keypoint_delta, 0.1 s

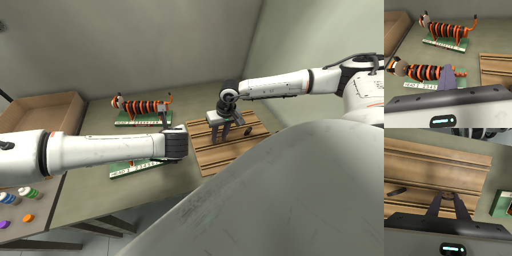R 122 535 397, 0 100 1, -97 0 -26, 37. L -130 447 345, -35 70 62, 87 0 49, 0. Base. Head -38 49. Camera 587, 0 76 65, 100 0 0

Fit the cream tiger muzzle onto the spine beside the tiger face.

R491474504490500495510500501 L499504500500503498500502498 B500500500
